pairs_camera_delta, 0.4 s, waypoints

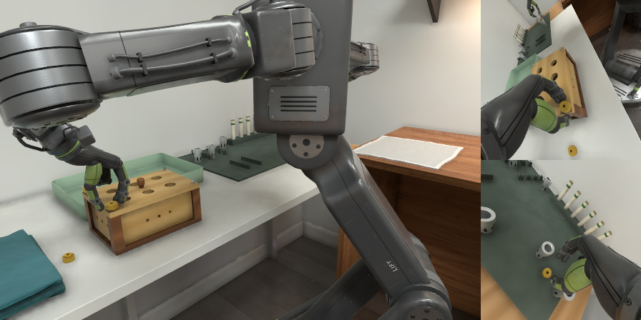R 271 -135 1514, 3 95 31, -91 -10 41, 35, tips 15 22 124, 24 72 125, 6 72 125, -10 40 66, -21 40 59. L -276 86 740, 4 95 30, -52 28 -80, 31, tips 15 -24 124, 23 -70 125, 7 -70 125, -10 -40 64, -21 -39 57. Base. Camera 1192, -3 -95 -31

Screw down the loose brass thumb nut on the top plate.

R: position x=+0 y=+0 z=+0 thumb thumb_x=+0 thumb_y=+0 thumb_z=+0 index index_x=+0 index_y=+0 index_z=+0 ring ring_x=+0 ring_y=+0 ring_z=+0 little little_x=+0 little_y=+0 little_z=+0 | L: position x=-1 y=+1 z=-1 rotation rx=-1.0 ry=-36.6 rz=-11.5 grip=+1 thumb thumb_x=+0 thumb_y=+0 thumb_z=+0 index index_x=+0 index_y=+0 index_z=+0 middle middle_x=+0 middle_y=+0 middle_z=+0 ring ring_x=+0 ring_y=+0 ring_z=+1 little little_x=+0 little_y=+0 little_z=+3 | base forward=+0 left=+0 turn_left=+0.0
